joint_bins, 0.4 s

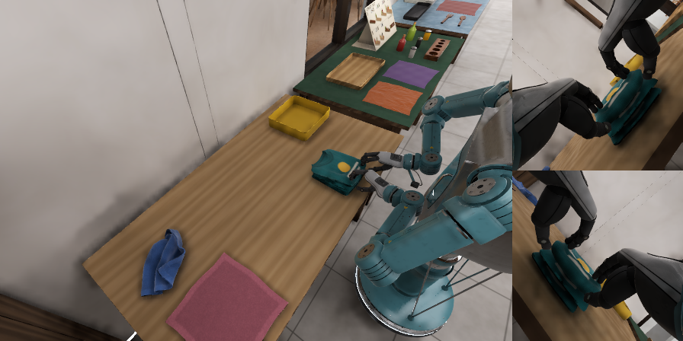R joints 52 31 -110 126 -42 -92 90, 381 -48 874, 63 7 -78, 74 27 62, 32, tips 15 23 125, 21 70 125, 4 70 125. L joints 39 36 -97 128 -48 -83 82, 379 61 874, 63 -7 -77, -73 27 -62, 32, tips 15 -24 124, 21 -70 125, 4 -70 125. Torso joints 318. Base. Camera 243 789 1719, 45 -49 -75, -78 -62 -7

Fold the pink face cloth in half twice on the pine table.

139 138 144 153 176 132 114 84 128 128 128 128 128 128 128 128 128 143 136 140 154 184 123 111 85 128 128 128 128 128 128 128 128 128 127 128 128 128
